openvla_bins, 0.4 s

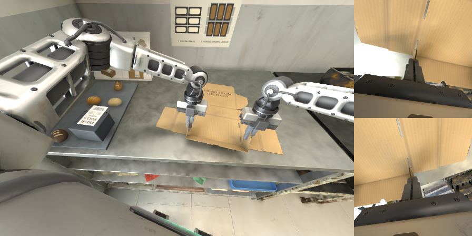R 286 74 484, -4 77 63, 97 19 -17, 2. L 54 28 525, -4 77 63, 96 20 -17, 2. Base. Head 19 49. Camera 479, 0 -66 -75

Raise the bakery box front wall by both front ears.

103 155 112 71 120 143 1 104 150 116 72 120 143 0 128 128 128 128 128
